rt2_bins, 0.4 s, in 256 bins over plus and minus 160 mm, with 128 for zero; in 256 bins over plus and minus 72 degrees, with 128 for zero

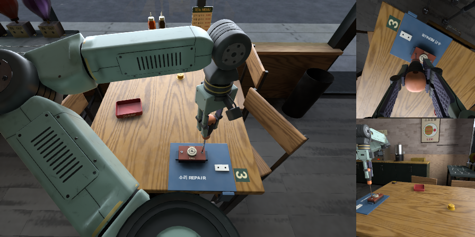R 536 -91 203, 0 -1 -100, -42 91 0, 31. Base. Head 0 50. Camera 233 0 598, 64 0 -77, 0 -100 0

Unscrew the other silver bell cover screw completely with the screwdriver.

0 129 127 128 128 128 217 209 128 128 128 128 128
